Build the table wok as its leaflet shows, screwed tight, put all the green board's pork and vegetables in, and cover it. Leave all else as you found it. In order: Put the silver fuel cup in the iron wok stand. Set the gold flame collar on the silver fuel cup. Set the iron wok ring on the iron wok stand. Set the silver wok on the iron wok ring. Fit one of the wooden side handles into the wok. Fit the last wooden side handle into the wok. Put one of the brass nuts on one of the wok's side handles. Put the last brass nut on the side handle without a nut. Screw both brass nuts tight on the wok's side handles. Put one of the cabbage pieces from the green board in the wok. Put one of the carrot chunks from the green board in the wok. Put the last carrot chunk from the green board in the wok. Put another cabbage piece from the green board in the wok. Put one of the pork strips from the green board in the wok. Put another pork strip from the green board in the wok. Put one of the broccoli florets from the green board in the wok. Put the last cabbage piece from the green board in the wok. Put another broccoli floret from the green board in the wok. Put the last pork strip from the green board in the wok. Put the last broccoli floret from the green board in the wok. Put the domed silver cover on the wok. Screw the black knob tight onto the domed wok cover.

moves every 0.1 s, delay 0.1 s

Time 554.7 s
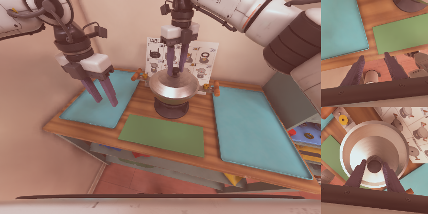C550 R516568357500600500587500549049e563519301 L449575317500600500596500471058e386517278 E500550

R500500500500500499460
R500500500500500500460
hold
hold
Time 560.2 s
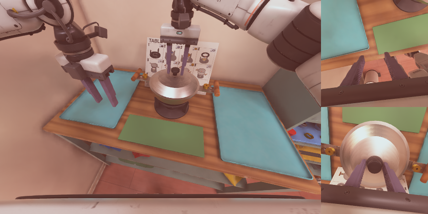C550 R516569357500600500401500511049e563517300 L449575317500600500596500471058e386517278 E500550

R500500500500442500500
R501500501500443500500
R500500500500443500500
R499500500500443500500
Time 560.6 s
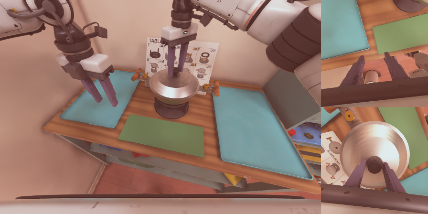C550 R516569357500600500427500431049e563517300 L449575317500600500596500471058e386517278 E500550

R500500500500443500500
R500500500499443500500
R501500500499443500500
R500500500500443500500
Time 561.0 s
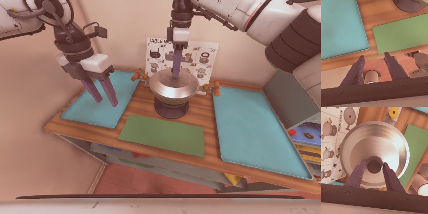C550 R516569357500600500504500400049e563518301 L449575317500600500596500471058e386517278 E500550

R500500500500443500500
R500500500500443500500
R500500500500443500500
R500500500500444500500
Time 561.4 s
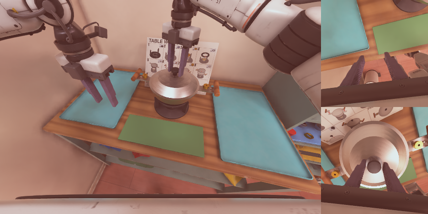C550 R516569357500600500578500438049e563518301 L449575317500600500596500471058e386517278 E500550

R500500500500462500500
R500500500500485500500
hold
hold
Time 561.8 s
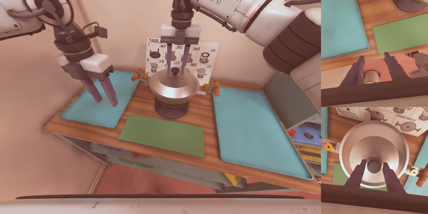C550 R516569357500600500599500489049e563519301 L449575317500600500596500471058e386517278 E500550

R500500500500500500460
R500500500500500500460
R500500500500500500460
hold
R500500500500500500490
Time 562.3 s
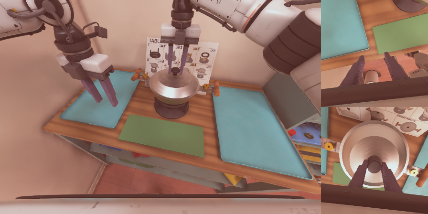C550 R516569357500600500599500489037e563519301 L449575317500600500596500471058e386517278 E500550

R500500500500500500490
R500500500500509500490
R500500500500529500500
R500500500500545500500
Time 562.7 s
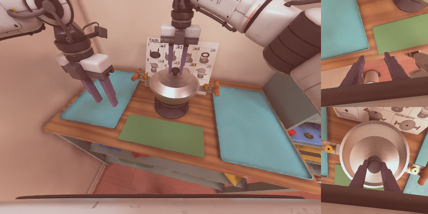C550 R516569357500600500598500478037e563519301 L449575317500600500596500471058e386517278 E500550

R500500500500552500500
R500500500500553499500
R500500500500553499500
R500500500500553500500
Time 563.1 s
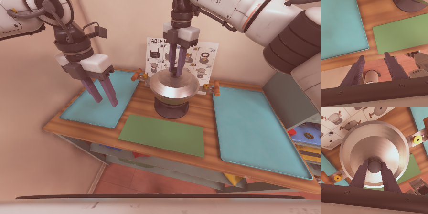C550 R516569357500600500555500416037e563518301 L449575317500600500596500471058e386517278 E500550

R500500500500553500500
R500500500500553500500
R500500500500553500500
R500500499500553500500
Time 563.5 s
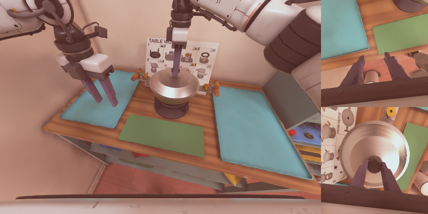C550 R516569357500600500479500402037e563518301 L449575317500600500596500471058e386517278 E500550

R500500499500553500500
R500500500500553500500
R500500500500553500500
R499501500500550500500
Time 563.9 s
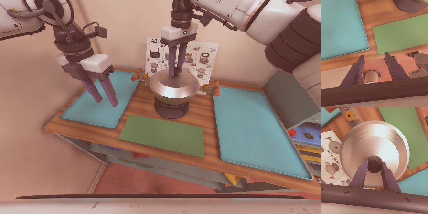C550 R516569357500600500415500447037e563518301 L449575317500600500596500471058e386517278 E500550

R499501500500541500500
R499502500500534500500
R499503500500531500500
R499504500500530500500
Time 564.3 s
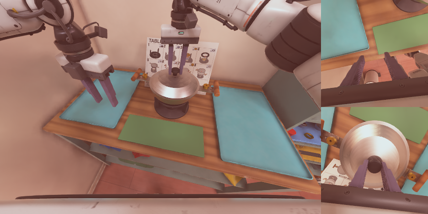C550 R515569357500600500400500504037e563517301 L449575317500600500596500471058e386517278 E500550

R499505500500530500500
R499505500500531500500
R499505500500531500500
R499505500500531500500
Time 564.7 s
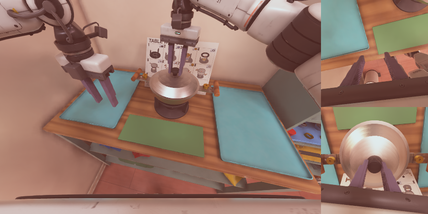C550 R515569357500600500412500547037e563517301 L449575317500600500596500471058e386517278 E500550

R500505500500532500500
R501504500499528500500
R501503501499516500500
R501503501
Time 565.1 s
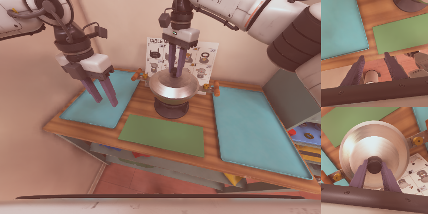C550 R515570357500600500437500578037e563517300 L449575317500600500596500471058e386517278 E500550

hold
hold
hold
R500500500500500500500
hold
hold
hold
R500500500500500500514
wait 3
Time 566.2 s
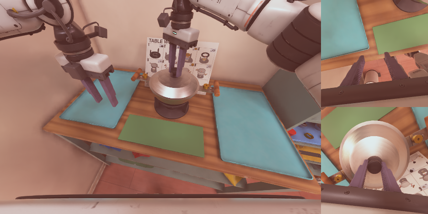C550 R515570357500600500438500579037e563517300 L449575317500600500596500471058e386517278 E500550

hold
hold
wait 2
R501493500500501500516
R501483500
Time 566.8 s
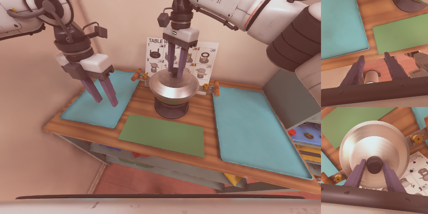C550 R515570357500600500438500579051e563517300 L449575317500600500596500471058e386517278 E500550

R500466500
R500453497
R503448486
R507454475500499499500e514470487
